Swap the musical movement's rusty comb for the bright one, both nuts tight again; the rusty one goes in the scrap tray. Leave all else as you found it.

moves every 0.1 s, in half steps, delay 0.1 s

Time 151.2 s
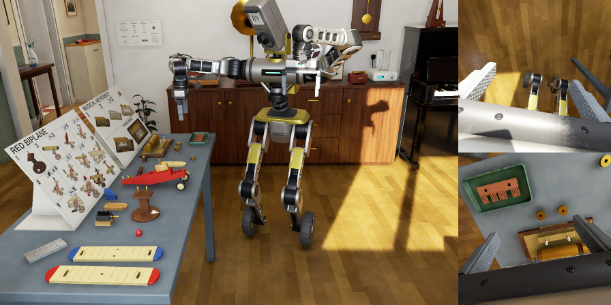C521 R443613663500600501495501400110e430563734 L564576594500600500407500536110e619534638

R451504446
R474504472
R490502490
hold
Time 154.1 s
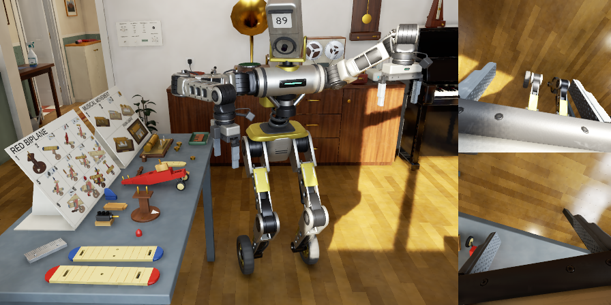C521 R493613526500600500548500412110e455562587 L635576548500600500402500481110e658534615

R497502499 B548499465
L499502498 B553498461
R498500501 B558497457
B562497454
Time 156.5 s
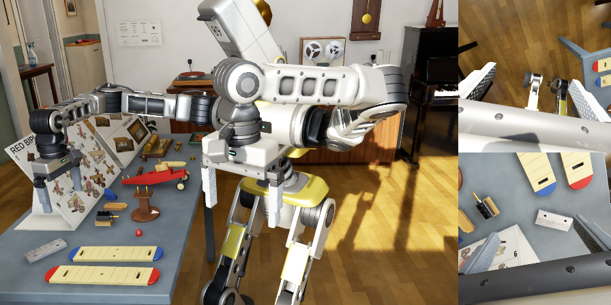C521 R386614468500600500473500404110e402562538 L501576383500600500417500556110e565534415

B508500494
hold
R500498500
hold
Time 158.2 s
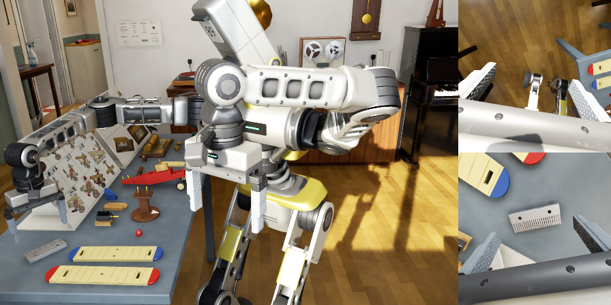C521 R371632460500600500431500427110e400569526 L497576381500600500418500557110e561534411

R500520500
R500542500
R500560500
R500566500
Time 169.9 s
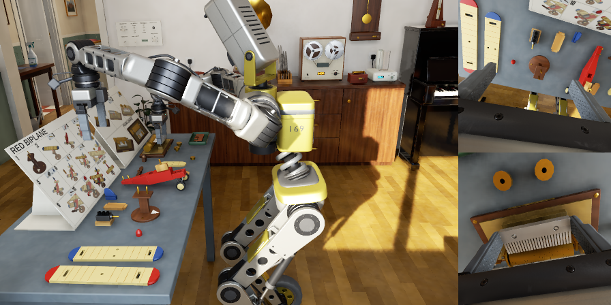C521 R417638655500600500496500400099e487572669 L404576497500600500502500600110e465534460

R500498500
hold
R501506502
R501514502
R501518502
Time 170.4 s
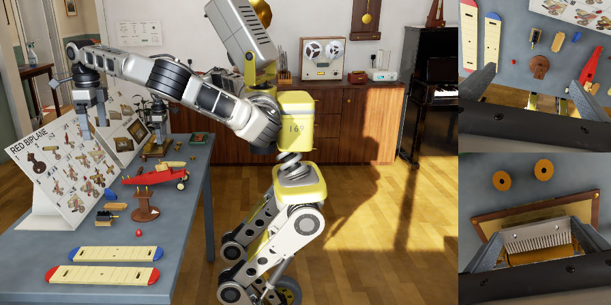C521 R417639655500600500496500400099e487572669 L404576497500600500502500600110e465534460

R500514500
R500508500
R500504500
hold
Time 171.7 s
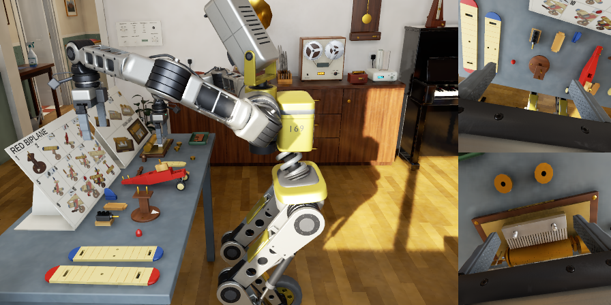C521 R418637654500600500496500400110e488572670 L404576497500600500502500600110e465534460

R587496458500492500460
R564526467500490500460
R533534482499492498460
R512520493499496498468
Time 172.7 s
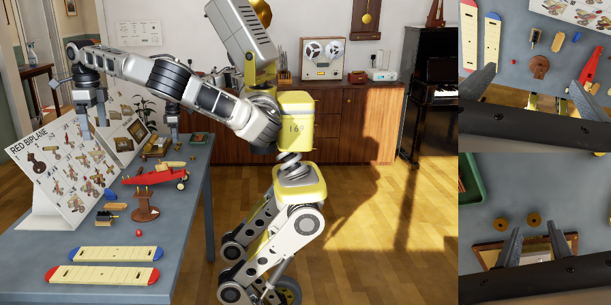C521 R434637646500600500503500400038e500573675 L404576497500600500502500600110e465534460

R503548501500498500500
R500536500500498500500
R500524500
R500512500
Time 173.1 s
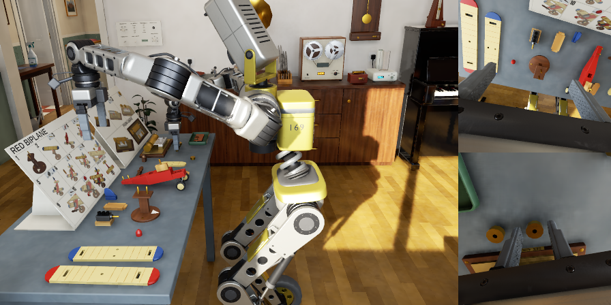C521 R435646646500600500504500400038e499574674 L404576497500600500502500600110e465534460

R500504500
hold
R500500500500500500474
hold
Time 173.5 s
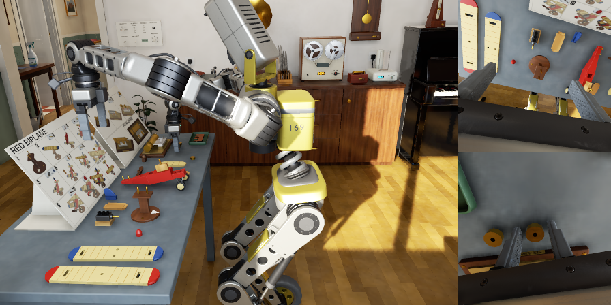C521 R435648646500600500504500400038e498574674 L404576497500600500502500600110e465534460

hold
hold
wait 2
R500478500
R497452499
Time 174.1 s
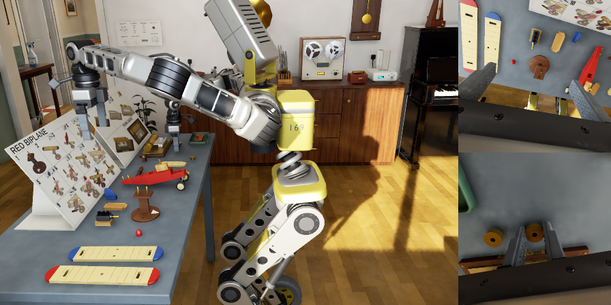C521 R435648646500600500504500400024e498574674 L404576497500600500502500600110e465534460

R486428500
R471420502
R440440502
R419472503e433486471
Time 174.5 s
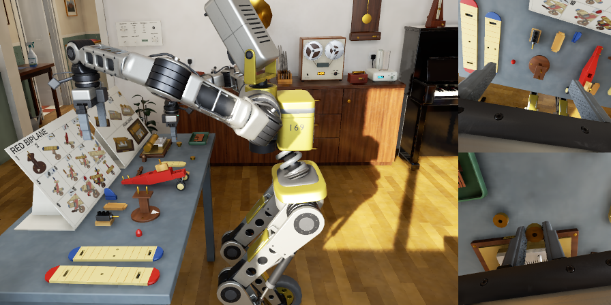C521 R433637647500600500504500400024e498572674 L404576497500600500502500600110e465534460

R428500502e437488471
R453512501e462500481
R479510501e479502489
R494506501
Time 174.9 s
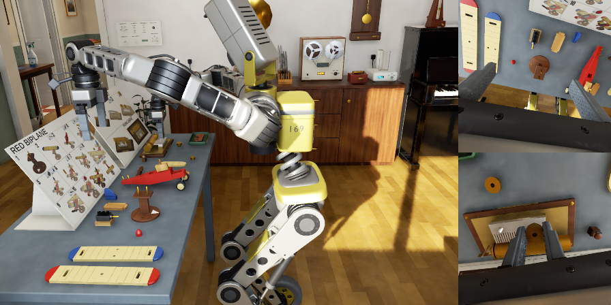C521 R418632647501600500504500400024e486570669 L404576497500600500502500600110e465534460

hold
hold
R501508502
R501518502
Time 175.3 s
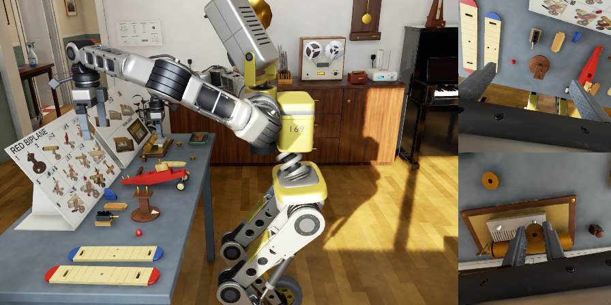C521 R417633647500600500504500400024e485570668 L404576497500600500503500600110e465535460

R501522502
R500520500
hold
R500504500
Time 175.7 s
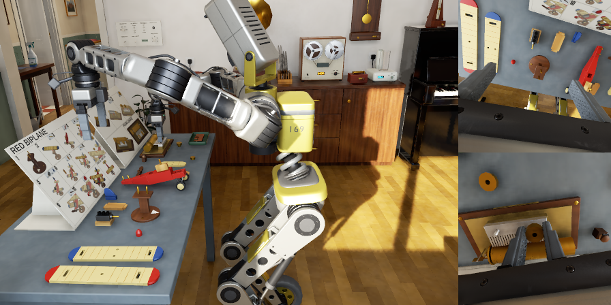C521 R417637647500600500504500400024e485571668 L404576497500600500503500600110e465535460

hold
hold
R500502500500548500500
R500502500500598500500
R500502500500618500500
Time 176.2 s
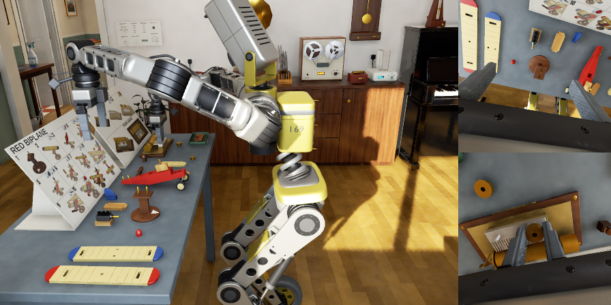C521 R417637647500600500480500402024e485571668 L404576497500600500503500600110e465535460

R500502500500618500500
R501502502500618500500e500496500
R501502502500618500500
R501502502500620500500
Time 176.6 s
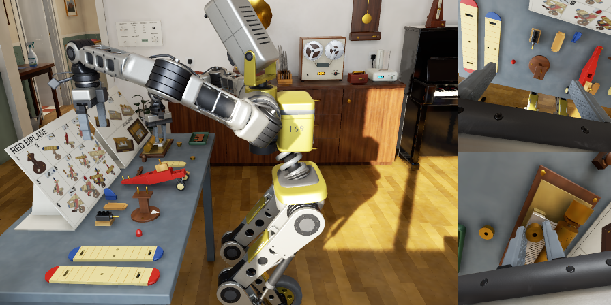C521 R417637647500600500412500452024e485571668 L404576497500600500502500600110e465534460

R501502502500620500500
R501502502500618500500e503496501
R501502502500618500500
R501502502500620500500
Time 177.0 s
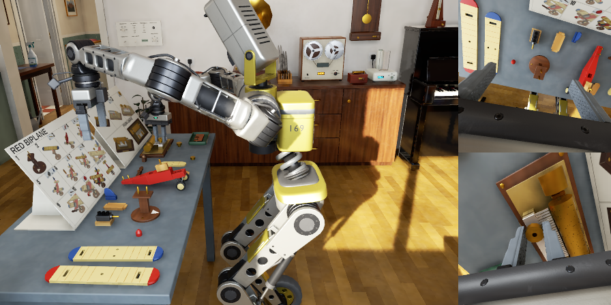C521 R417637647500600500407500537024e485571668 L404576497500600500502500600110e465534460

R501502502500620500500
R501502502500618500500
R503502501500618500500e503496501
R503502501500620500500
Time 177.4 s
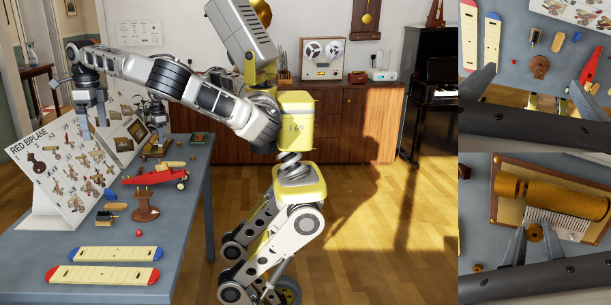C521 R417637647500600500469500595024e485571668 L404576497500600500502500600110e465534460

R503504501500620500500
R503504501500618500500
R503504501500618500500e496494498
R503504501499620498500
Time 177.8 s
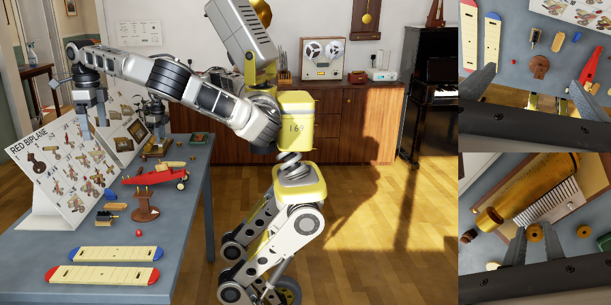C521 R417637647500600500553500584024e485571668 L404576497500600500502500600110e465534460

R502504499499620498500
R502504499500618500500
R502504499500618500500
R502504499500618500500
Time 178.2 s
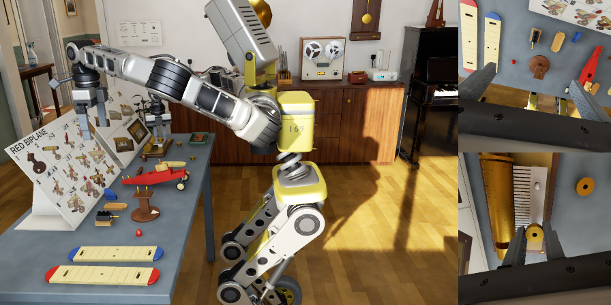C521 R417637647500600500599500513024e485570668 L404576497500600500503500600110e465534460

R502504499500618500500e503494501
R502504499498620501500
R500504500498612501510
R500504500500570500508
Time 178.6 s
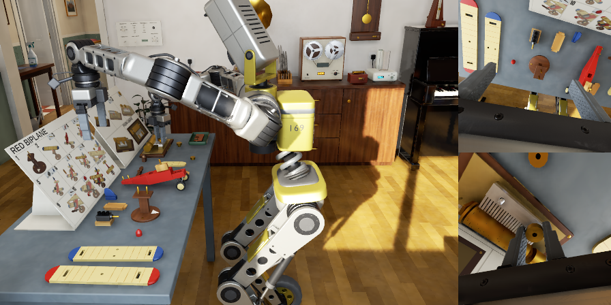C521 R417637647500600500580500440024e485570668 L404576497500600500503500600110e465534460

R500500500500526500500
R499498498
R499498498498492501500
R500500500500450500500
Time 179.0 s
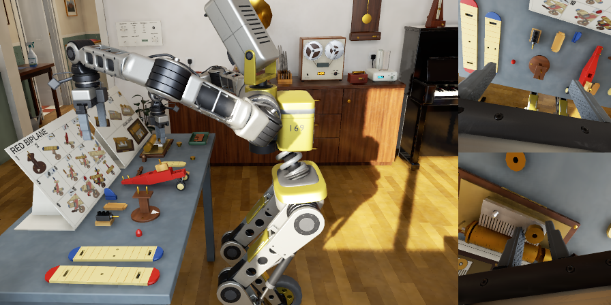C521 R417638647500600500558500418032e485570668 L404576497500600500502500600110e465534460

R500500500500404500500
R500500500500382500500e496496498
R500500500500380500500
R500498500500378500500
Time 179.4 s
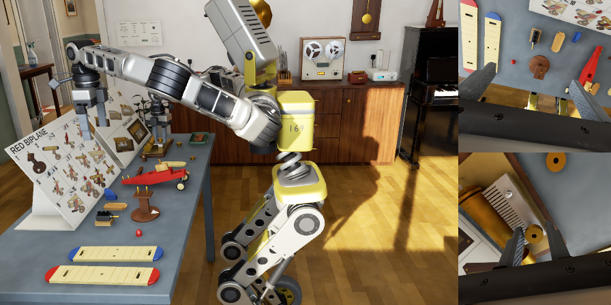C521 R417638647500600500596500474032e485570668 L404576497500600500502500600110e465534460

R500500500500378500500
R500500500500380500500
R500500500500380500500
R500500500500378500500e503496501
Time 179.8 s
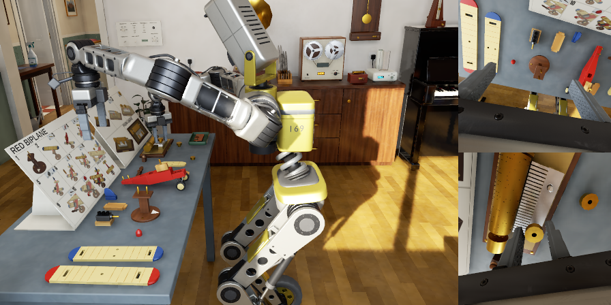C521 R417638647500600500587500549032e485571668 L404576497500600500503500600110e465534460

R500500500500378500500
R500498500500378500500
R500500500500380500500
R500500500500380500500
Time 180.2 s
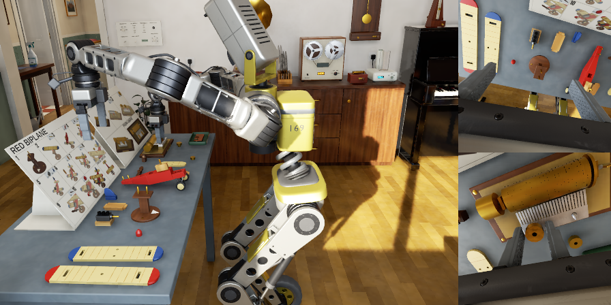C521 R417637647500600500504500600032e485571668 L404576497500600500502500600110e465534460

R500500500500378500500
R500500500500378500500e503498501
R500500500500378500500
R500498500500380500500
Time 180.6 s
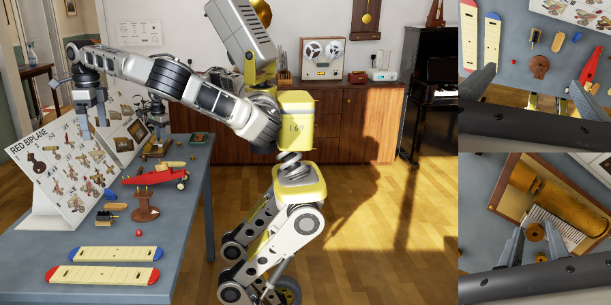C521 R417637647500600500425500566032e485571668 L404576497500600500503500600110e465534460

R500500500500380500500
R500500500500378500500e499496498
R500500500500378500500
R500498500500378500500
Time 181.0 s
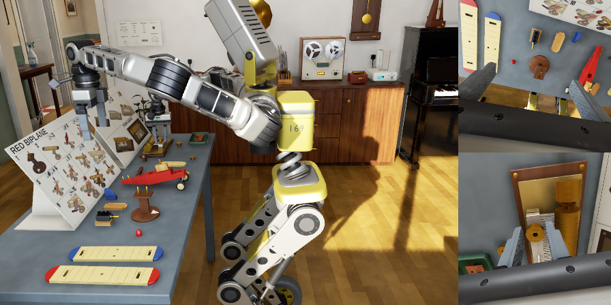C521 R417637647500600500402500482032e485571668 L404576497500600500502500600110e465534460

R501500502499380498500
R500500500500380500500
R499500498500386500479
R500500500500428500500
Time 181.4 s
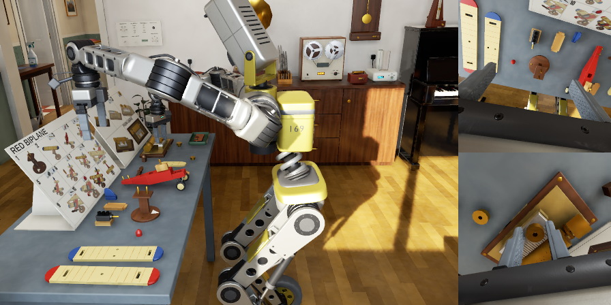C521 R417637647500600500452500413032e485572668 L404576497500600500503500600110e465534460

R498500501500474500500
hold
hold
hold
R500500500500550500500e499490498
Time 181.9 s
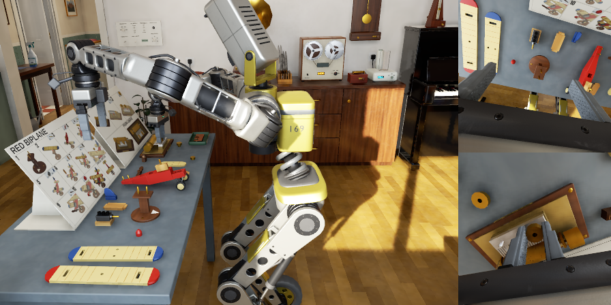C521 R417637647500600500471500404023e485572668 L404576497500600500503500600110e465534460

R500500500500600500500
R498500501500620500500
R499500503500620500500
R499500503500622500500
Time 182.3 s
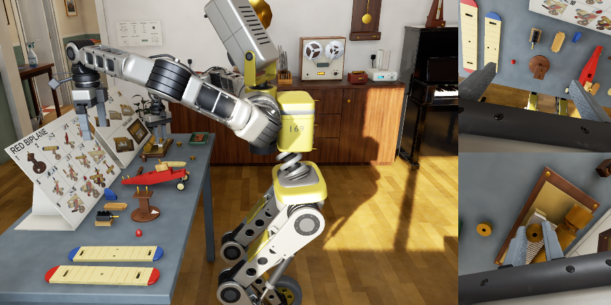C521 R417637647500600500417500444023e485571668 L404576497500600500502500600110e465534460

R501500502500622500500
R501500502500622500500e503494501
R501500502500622500500
R501500502500622500500
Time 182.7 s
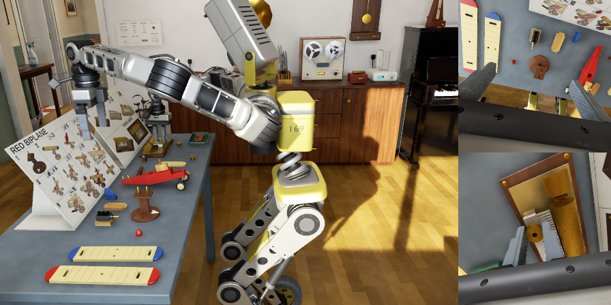C521 R417637647500600500402500519023e485571668 L404576497500600500503500600110e465534460

R501500502500622500500
R501500502500622500500
R503500501500622500500e503494501
R503500501500620500500
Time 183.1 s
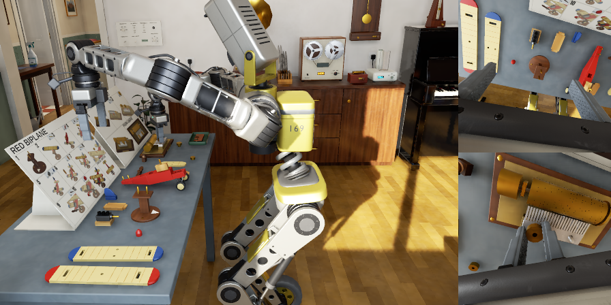C521 R417637647500600500454500589023e485571668 L404576497500600500502500600110e465534460

R503500501500620500500
R503500501500622500500
R503500501500622500500
R503500501500622500500e499492498
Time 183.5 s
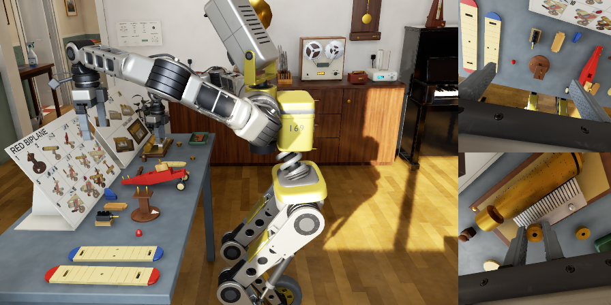C521 R417637647500600500550500586023e485571668 L404576497500600500502500600110e465534460

R502500499500622500500
R502500499500622500500
R502500499498620501500
R502500499500620500500
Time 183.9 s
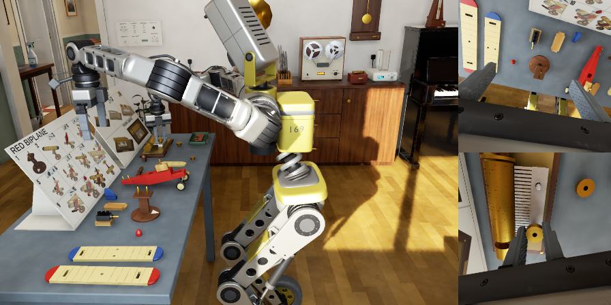C521 R417637647500600500599500514023e485570668 L404576497500600500503500600110e465535461

R502500499500622500500
R502500499500622500500
R500500500500612500510e503494501
R500500500500572500500
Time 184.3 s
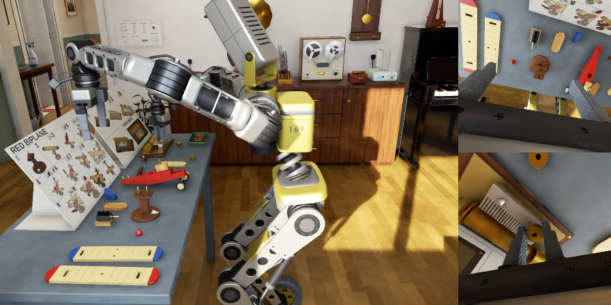C521 R417637647500600500574500432026e485570668 L404576497500600500503500600110e465535461

hold
R500502500500504500500
R500500500500492500500
R500500500500450500500
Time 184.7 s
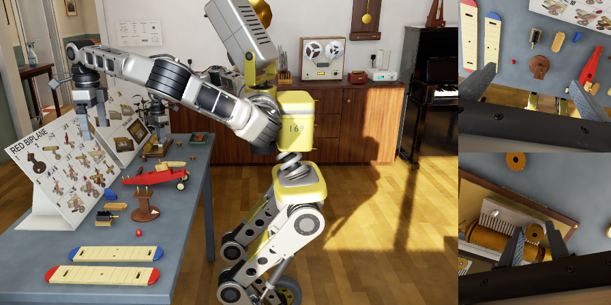C521 R417637647500600500558500418033e485570668 L404576497500600500502500600110e465534460

R500500500500404500500
R500500500500382500500
R500500500500380500500
R500500500500380500500e503496501
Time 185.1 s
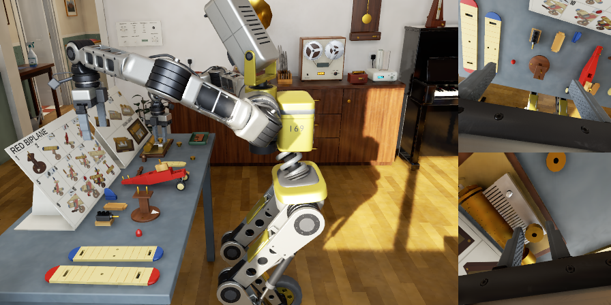C521 R417637647500600500596500474033e485570668 L404576497500600500502500600110e465534460

R500500500500378500500
R499500498500378500500
R500500500500380500500
R500500500500380500500
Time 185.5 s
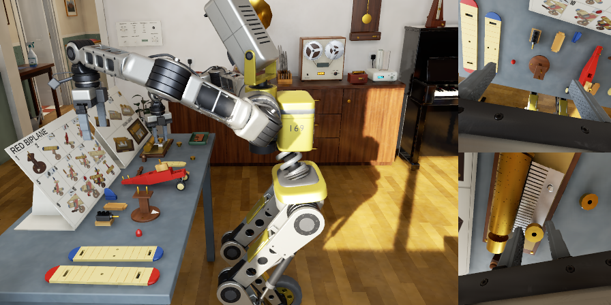C521 R417637647500600500587500549033e485570668 L404576497500600500502500600110e465534460

R501500502500378500500e503496501
R500500500500378500500
R499498498500378500500
R500500500500378500500
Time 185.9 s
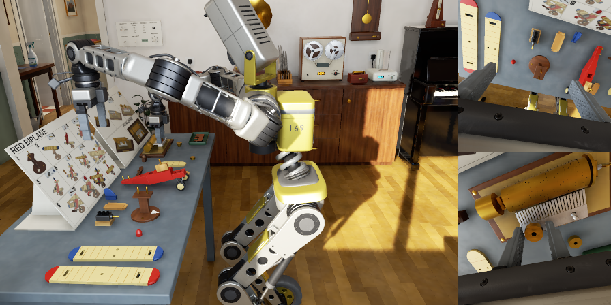C521 R417637647500600500505500600033e485570668 L404576497500600500502500600110e465534460

R501502502500380500500
R500500500500380500500
R500500500500378500500e499496498
R500500500500378500500
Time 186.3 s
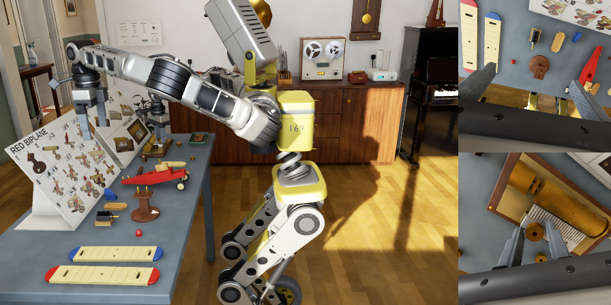C521 R417637647500600500425500566033e485571668 L404576497500600500502500600110e465534460

R500498500500380500500
R500498500500380500500
R500502500500378500500
R500502500500378500500e500498500
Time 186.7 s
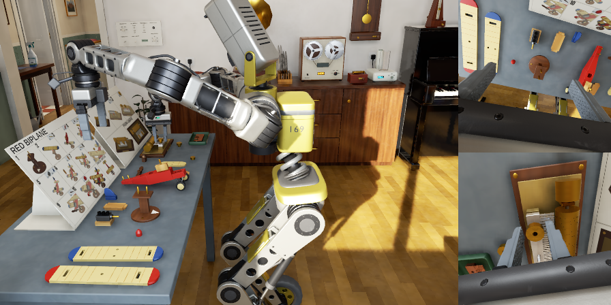C521 R417637647500600500401500483033e485571668 L404576497500600500503500600110e465535460

R500500500500380500500
R500498500500380500500
R500500500502386499479
R500500500502428499500
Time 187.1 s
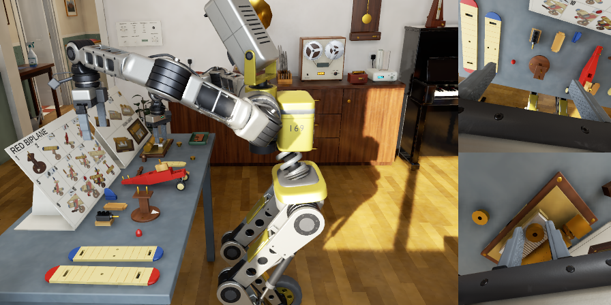C521 R417637647500600500451500413030e485571668 L404576497500600500502500600110e465534460

R500500500500474500500
R500500500500496500500
hold
hold
R500502500500550500500
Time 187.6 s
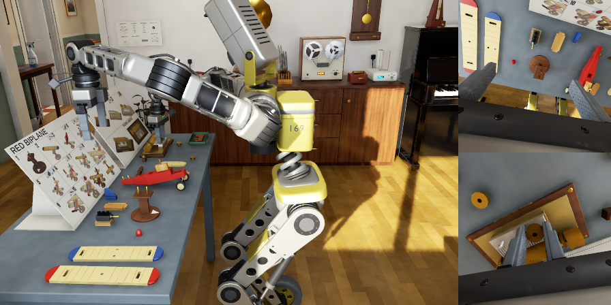C521 R417637647500600500471500404024e485572668 L404576497500600500502500600110e465534460

R500502500500600500500e499496498
R500502500500620500500
R501502502500620500500
R501502502500620500500
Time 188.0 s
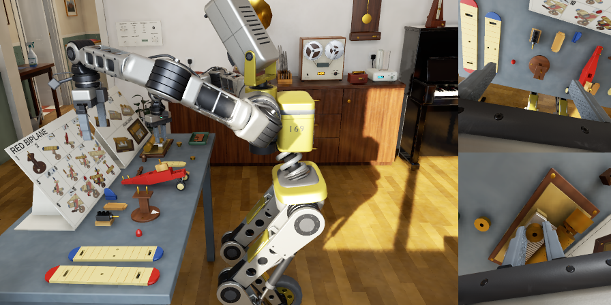C521 R417637647500600500423500436024e485571668 L404576497500600500502500600110e465534460

R501502502500622500500e503494501
R501502502500622500500
R501502502500622500500
R501502502500622500500
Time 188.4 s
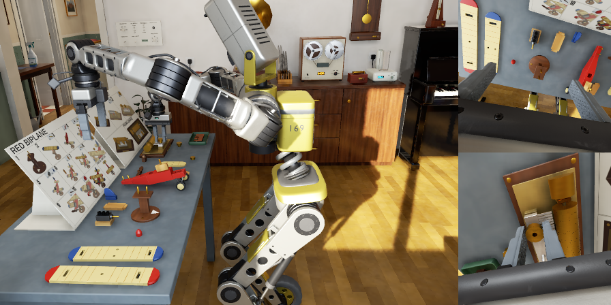C521 R417637647500600500402500519024e485571668 L404576497500600500503500600110e465534460

R501502502500622500500
R501502502500620500500e499494498
R503502501500620500500
R503502501500622500500
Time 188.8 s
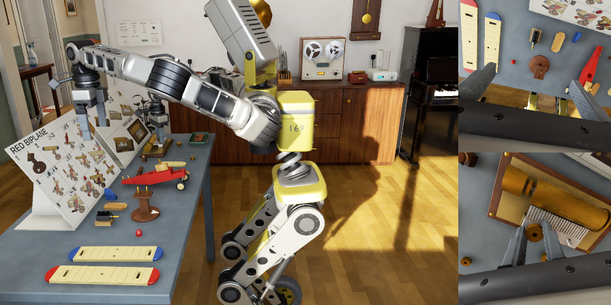C521 R417637647500600500454500589024e485571668 L404576497500600500502500600110e465534460

R503502501500622500500
R503502501500622500500
R503502501500622500500
R503502501499620498500e503494501
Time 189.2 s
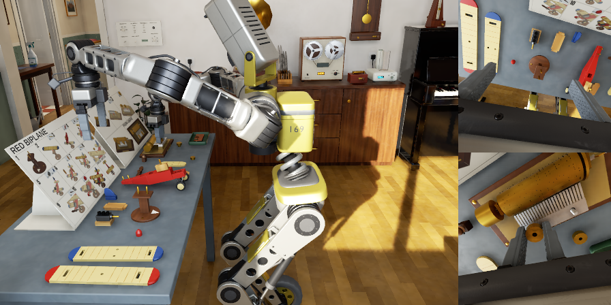C521 R417637647500600500540500591024e485571668 L404576497500600500503500600110e465535460

R502502499499620498500
R502502499500622500500
R502502499500622500500
R502502499500622500500
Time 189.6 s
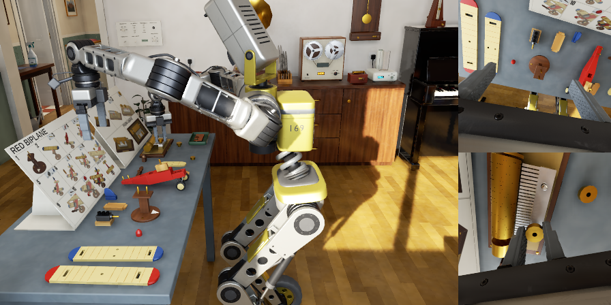C521 R417637647500600500597500526024e485570668 L404576497500600500502500600110e465534460

R502502499500622500500e499494498
R502502499498620501500
R500502500498612501510
R500502500500572500509
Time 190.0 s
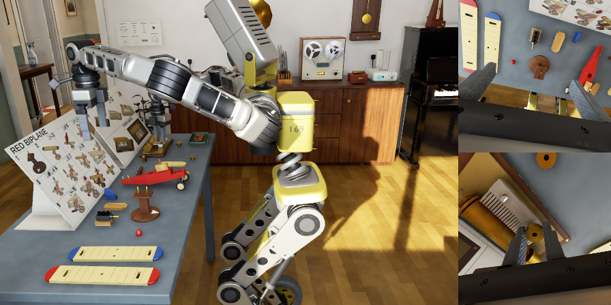C521 R417637647500600500580500441024e485570668 L404576497500600500502500600110e465535460

R500500500500528500500
hold
R500500500500490500500
R500500500500450500500
